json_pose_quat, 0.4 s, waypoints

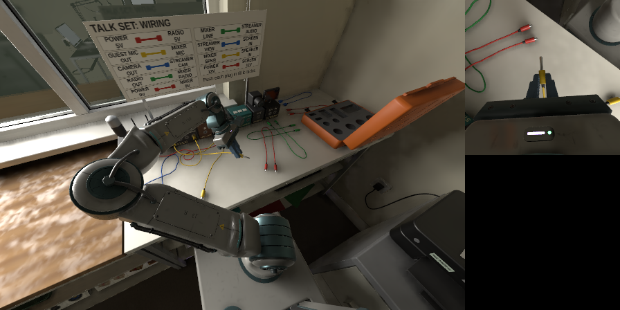R 390 -30 76, -32 -38 -87, -76 65 0, 12. Base. Camera -2 126 548, 62 -21 -75, -32 -95 0
{"arm": {"position": [0.390, -0.030, 0.076], "rotation": [0.235, 0.403, -0.878, 0.110], "gripper": 0.012}, "base": [0.000, 0.000, 0.000]}

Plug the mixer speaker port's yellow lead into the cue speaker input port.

{"arm": {"position": [0.418, -0.011, 0.092], "rotation": [0.209, 0.583, -0.769, 0.159], "gripper": 0.000}}
